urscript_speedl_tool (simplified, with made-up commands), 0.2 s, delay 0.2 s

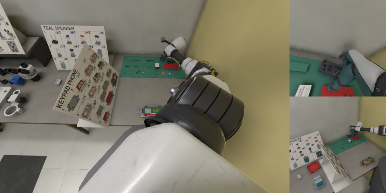R 186 637 742, -21 97 7, 33 0 94, 71, tips 15 -11 123, 16 105 124, 6 44 77, -10 40 66, -21 39 60. Base. Head -50 60. Camera 684, 0 87 50, 100 0 0

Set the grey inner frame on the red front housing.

speedl(in_tool([-0.004, 0.006, 0.031, 0.00, 0.00, 0.00]), a=5)
rq_move(64)
set_thumb([0.000, 0.000, 0.000])
set_index([0.000, 0.000, 0.000])
set_middle([0.000, 0.000, 0.000])
set_ring([0.000, 0.000, 0.000])
set_little([0.000, 0.000, 0.000])
set_base([0.000, 0.000, 0.00])
set_head([0.00, 0.00])
